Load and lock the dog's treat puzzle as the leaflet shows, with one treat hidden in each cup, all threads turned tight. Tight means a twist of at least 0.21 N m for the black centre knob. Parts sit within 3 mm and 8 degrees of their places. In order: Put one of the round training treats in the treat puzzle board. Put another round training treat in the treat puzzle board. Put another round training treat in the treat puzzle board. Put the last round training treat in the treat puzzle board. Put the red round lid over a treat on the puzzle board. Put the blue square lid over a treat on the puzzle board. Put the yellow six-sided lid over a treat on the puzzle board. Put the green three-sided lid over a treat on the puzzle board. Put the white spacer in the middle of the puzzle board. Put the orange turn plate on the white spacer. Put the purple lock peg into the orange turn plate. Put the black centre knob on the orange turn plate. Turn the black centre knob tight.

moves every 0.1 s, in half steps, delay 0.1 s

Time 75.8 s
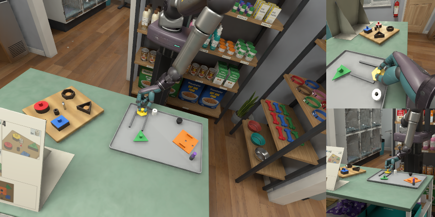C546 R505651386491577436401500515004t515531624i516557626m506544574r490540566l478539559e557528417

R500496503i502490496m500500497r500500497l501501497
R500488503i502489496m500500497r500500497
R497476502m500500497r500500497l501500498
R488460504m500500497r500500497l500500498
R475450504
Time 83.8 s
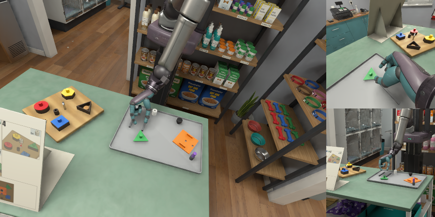C546 R504641360519575436404500471017t515524624i515569626m506543574r490540566l479539559e539520416

hold
hold
hold
R503506490
R506514478499500498500
R510522467
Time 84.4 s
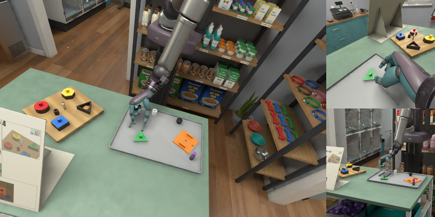C546 R504642359519574436404500471017t515524624i515569626m506543574r490540566l479539559e539521415

R509526463
R508528465e517536486
R508528471
R506524478
R503522485
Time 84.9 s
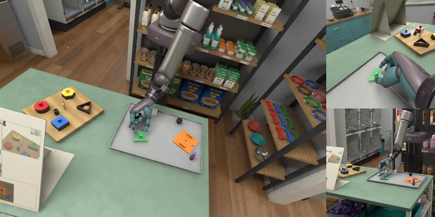C546 R506647352519574436404500471017t515524624i515569626m506543574r490540566l479539559e541527413

R503518490
R502516496
R500508497
hold
hold
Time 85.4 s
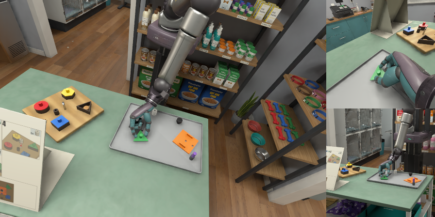C546 R507651349519574436404500471017t515524624i515569626m506543574r490540566l479539559e542531411

hold
Rt500505500i500494500
hold
R500498503i500494500
Rt500504500i501494500
Ri501494500
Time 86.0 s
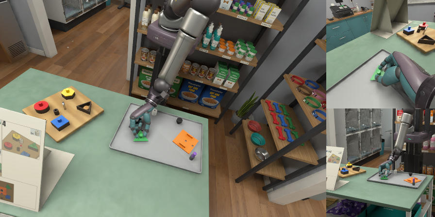C546 R507651349519574436404500471008t515530624i515562626m506543574r490540566l479539559e542531411

Rt500504500i501494500
Rt500504500i501494500
Rt500502500i500496499
Rt500506498i501492497m500500498r500500499l500500499
Rt501511496i502489495m500500497r500500497l501500497
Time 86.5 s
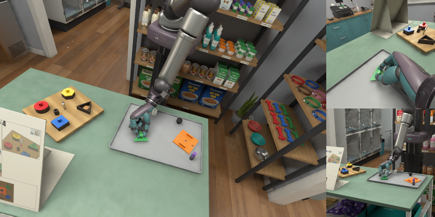C546 R507651349519574436404500471004t515531625i516558626m506543574r490540566l479539559e542531411

R500492503t501512496m500500497
R500480503t501513496i502489496m500500497r500500497l501501497
R492464506500502500500m500500497r500500497
R482450509499506498500t501512497i501488496m500500497r500500497l500500498
R462444517499512498500m500500497r500500497l500500498
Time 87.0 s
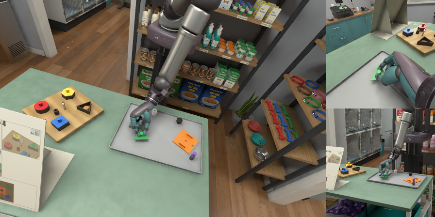C546 R506648350519574436404500472003t515533624i517557626m506544569r490540561l479540555e542529412

R440446527500518500500
R416452538500522500500m500500497r500501497l500501498
R395462547500524500500
R380472554500524500500m500500497l500501498e448478505
R374482556500524500500m500501498r499501499l500501499
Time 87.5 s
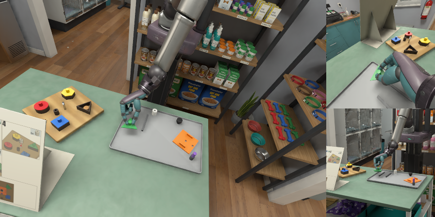C546 R491638356510574434401501486003t515532624i516557626m507544565r491541557l479540552e537520416

R373488559500524500500
R370492558498524501500
R372496557498524501500m500501499r500501499
R374498556500524500500
R383500551500524500500e443512499
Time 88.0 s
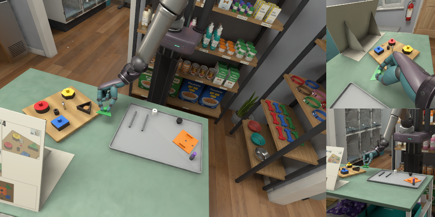C546 R461636369497574433400500505004t515533624i516557626m507545563r490542556l478541551e520518416

R395504547500524500500
R416510538500520500500
R437518529500514500500
R459518519500508500500
R479512512
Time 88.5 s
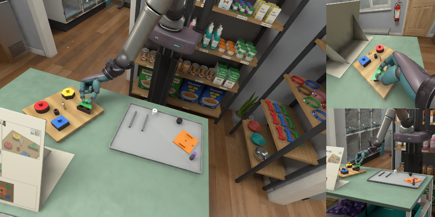C546 R444638376489574434401500517004t515533624i516557626m507546563r490542556l478541551e512521416

hold
hold
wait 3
R501504502
R503510500
R503514500
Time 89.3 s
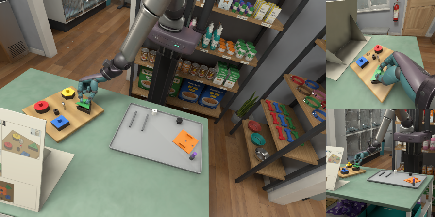C546 R442640376488574434402500518004t515533624i516557626m507546563r490542556l478541551e510523415

R501516502500502500500
R501516502
R501512502
R501508502
hold
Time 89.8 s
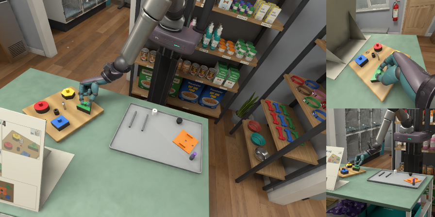C546 R443643376488574434402500519004t515533624i516557626m507546563r490542556l478541551e510526414

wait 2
R500500503t501506498i501494498
R500498503t499500500i500499500
R500496503t500498500i500502500
R500494503t500496500i500504500
R501482504t500491500i499511499m500500502r500499502l500499502
R507468505t500493500m500498506r500497503l500499504
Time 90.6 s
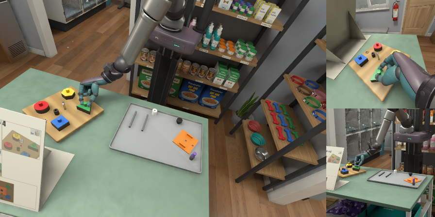C546 R443643376488574434402500519008t515530624i516560626m507546563r490542556l478541551e510526414

R526458510500498500500t500497500m500499504r500499506l500499503
R551458516i500502500m500499506r500499504l501499505
R580468524501496502500m500501504
R602480529501494502500r500500502l501499504e575472508
R616492534m499500502r500500502l500500502
